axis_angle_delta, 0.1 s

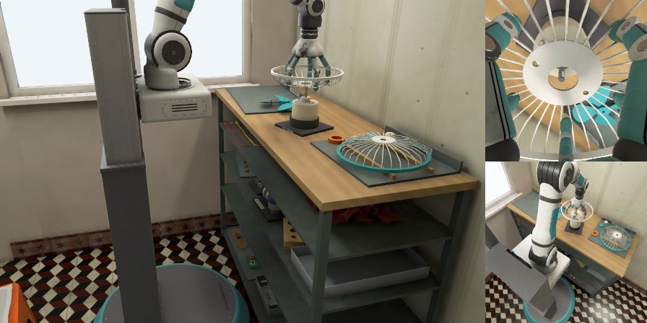R 547 90 1072, 1 4 -100, -2 100 4, 137, tips 0 -80 146, 72 -20 147, 43 59 147, -45 61 146, -72 -20 148. Base. Camera -49 -1188 1359, 25 88 -40, 96 -27 0

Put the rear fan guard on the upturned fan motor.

position: 0.1 -0.2 -1.9; rotation: -0.56 -0.82 -0.15 0.4; gripper: 13.5; thumb: 0.0 0.4 0.1; index: -0.1 -0.3 0.0; middle: 0.1 0.3 0.0; ring: 0.0 0.0 0.0; little: 0.0 -0.3 0.0
base: 0.0 0.0 0.0
